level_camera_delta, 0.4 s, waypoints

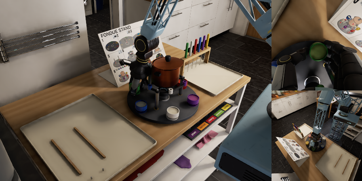R 0 681 999, -18 97 17, 24 -12 96, 50, tips 0 -35 175, 30 30 178, 0 39 179, -30 30 177. Camera 727, 0 57 82, 100 0 0

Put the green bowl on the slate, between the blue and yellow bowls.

R502500500501500499503t500498500i500502500m500502500r500503500
